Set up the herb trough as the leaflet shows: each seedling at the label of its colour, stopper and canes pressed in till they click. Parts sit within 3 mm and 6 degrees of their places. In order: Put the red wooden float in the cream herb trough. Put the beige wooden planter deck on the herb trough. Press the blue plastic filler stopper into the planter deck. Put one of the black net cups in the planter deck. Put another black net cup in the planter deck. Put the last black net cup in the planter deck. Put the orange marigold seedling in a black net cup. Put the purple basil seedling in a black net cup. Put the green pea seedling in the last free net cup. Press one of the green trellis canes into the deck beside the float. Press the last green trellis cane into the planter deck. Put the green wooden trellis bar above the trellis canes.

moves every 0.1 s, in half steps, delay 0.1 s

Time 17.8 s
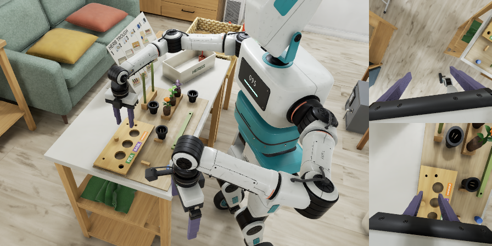C545 R441749493502600500595498468050e493674545 L507700363500600500468500595128e578650348

R451524450499502504500
R471514476
hold
hold
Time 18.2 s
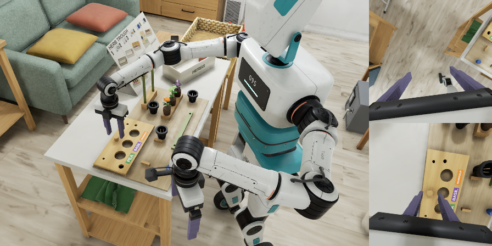C545 R435753486500600500594500467050e493676533 L507700362500600500468500595128e578650348

R497500503
hold
hold
R500518500
R500536500
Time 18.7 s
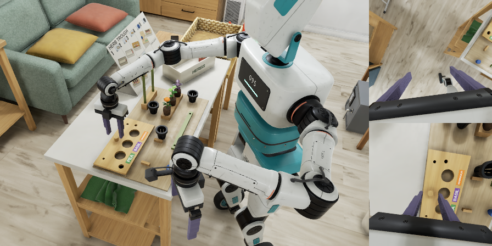C545 R434753486500600500594500467050e493676533 L507700362500600500468500595128e578650348

R501542501
R499536501
R499522501
R500508500
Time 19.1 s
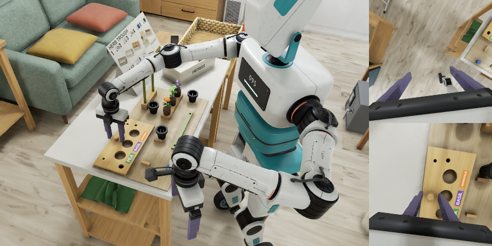C545 R434761487500600500594500467050e493680531 L507700362500600500468500595128e578650348

hold
R500500500500500500460
R500500500500500500460
R500500500500500500460
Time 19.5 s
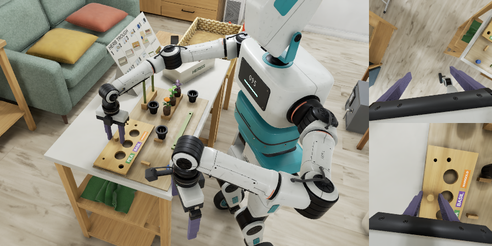C545 R434762487500600500594500467050e493680531 L507700362500600500468500595128e578650348

R500500500500500500460
R500500500500500500475
hold
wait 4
R500472500
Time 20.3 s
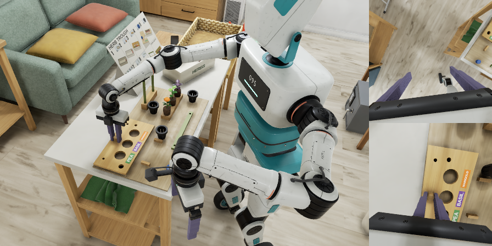C545 R434762487500600500594500467021e493680531 L507700362500600500468500595128e578650348

R501442501
R510418509500502500500
R525410520
R534406528500504497500
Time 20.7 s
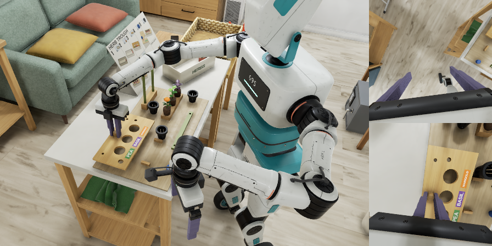C545 R437747489499600500594501466021e493673540 L507700362500600500468500595128e578650348

R538408532500504497500
R546422539500504497500
R554440547500506497500e517470576
R564464561500506497500e526480587
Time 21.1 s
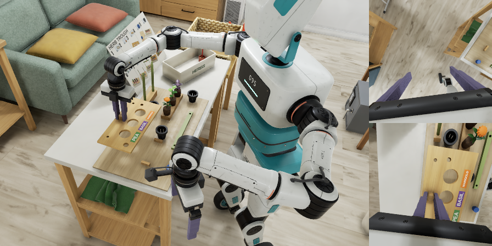C545 R445732496499600500593501464021e495665555 L507700362500600500468500595128e578650348

R573482572500508497500e537492596
R576492577500508497500e545498596
R574492579500508497500
R572492582500508497500
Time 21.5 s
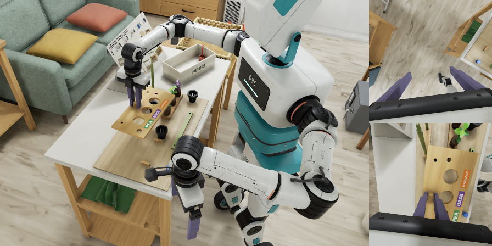C545 R460728511499600500591501459021e504664576 L507700363500600500468500595128e578650348

R570494583500508497500
R566494585500508497500
R565494586500508497500
R562494589500508497500
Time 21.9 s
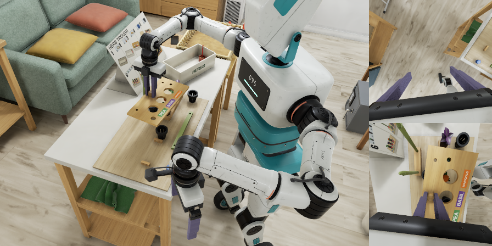C545 R474727530499600500588501453021e520664593 L507700363500600500468500595128e578650348

R559496592500508497500
R555496594501508499500
R552494594501508499500
R549494594500508497500
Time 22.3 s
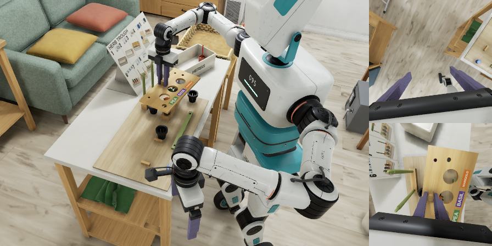C545 R487726550499600500586501448021e541664606 L507700363500600500468500595128e578650348

R547494597500508497500e598502530
R543494599501508499500e594504521
R540494599501508499500e590504514
R536494600501508499500e582502508
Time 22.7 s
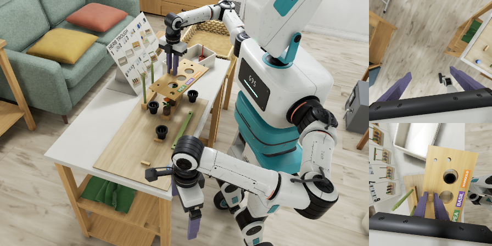C545 R497725571500600500583500444021e563664611 L507700363500600500468500595128e578650348

R534494602501508499500e575504501
R530494603500508500500e565504497
R527494604500508500500e555502496
R524494604501508499500e539500495
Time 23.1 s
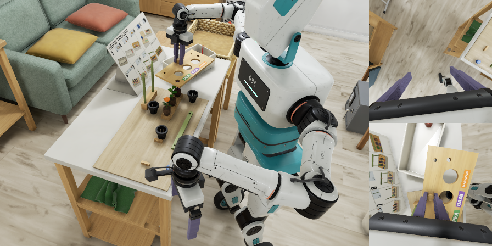C545 R503724593499600499579500439021e578665610 L507700363500600500468500595128e578650348

R522494604501508499500e528500496
R517494605501510499500e518498498
R516494607501510499500e508496500
R513494607501508499500e497496500
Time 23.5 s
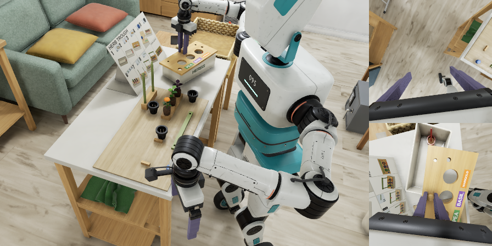C545 R508723616500600499575500434021e582664610 L507700363500600500468500595128e578650348

R509496606503508500500e487498502
R504506596503508500500
R501520582501506501500
R500536557
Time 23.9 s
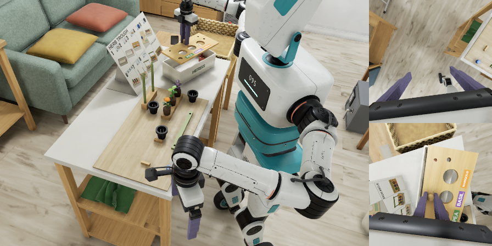C545 R510724638500600499571500430021e579664610 L507700363500600500468500595128e578650348

R500546533501502499500
R496532513
hold
hold
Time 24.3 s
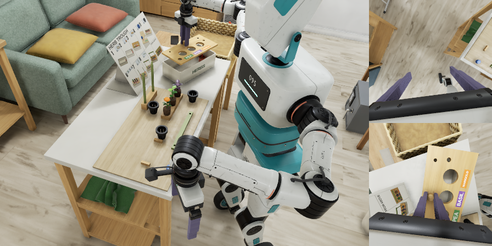C545 R510731645500600500570500429021e577664611 L507700363500600500468500595128e578650348

hold
hold
hold
R501512499
R503528500499500501500e504510498
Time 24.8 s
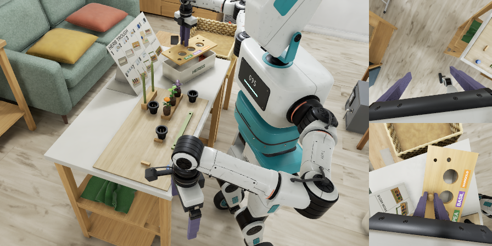C545 R509732644500600500570500429021e577664611 L507700363500600500468500595128e578650348

R503538500e504516498
R500538500
R500530500
R501518499
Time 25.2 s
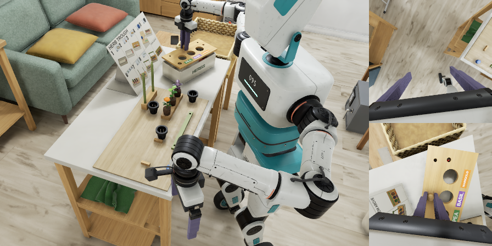C545 R510740645499600500570500429021e577667611 L507700363500600500468500595128e578650348

R500512497
R501510499
R500506500
hold
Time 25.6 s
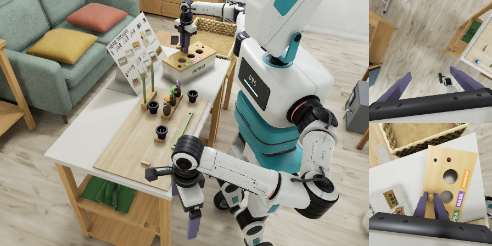C545 R510743644499600500570500429021e577667611 L507700363500600500468500595128e578650348

hold
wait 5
R501500499500502500525
hold
R500500500500500500500
